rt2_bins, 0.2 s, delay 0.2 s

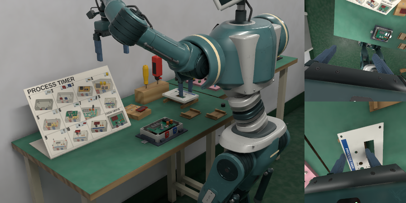R 524 -274 54, 0 0 -100, 3 100 0, 60. L 322 345 438, 0 0 -100, 0 -100 0, 110. Base. Camera -752 1198 818, 67 -64 -38, -71 -71 -4

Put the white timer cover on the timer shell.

0 113 161 134 127 129 92 139 128 128 128 128 128 128 0 128 128 128
